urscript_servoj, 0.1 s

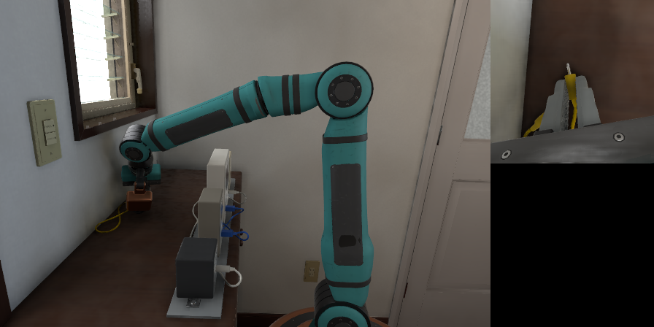R joints -26 2 110 -31 57 -104, 683 191 18, 39 -29 -87, -59 -81 0, 10. Camera -121 713 390, 58 -77 -27, -79 -61 4
servoj([-0.4463, 0.0345, 1.9247, -0.5373, 0.9962, -1.8086])
rq_move(231)

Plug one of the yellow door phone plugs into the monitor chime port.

servoj([-0.4374, 0.0306, 1.8894, -0.5034, 1.0745, -1.7677])
rq_move(255)
